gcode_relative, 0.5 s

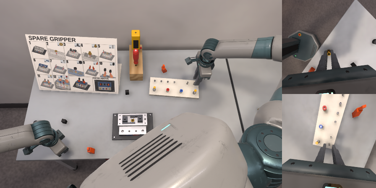R 525 -424 59, 0 0 -100, 96 -29 0, 26. L 397 295 26, 0 0 -100, 88 47 0, 14. Base. Camera 72 36 1053, 42 -15 -90, -31 -95 1

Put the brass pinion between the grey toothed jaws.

T2 G91 G1 X4.6 Y-60.8 Z43.7 A0.0 B0.0 C0.0 S8.1
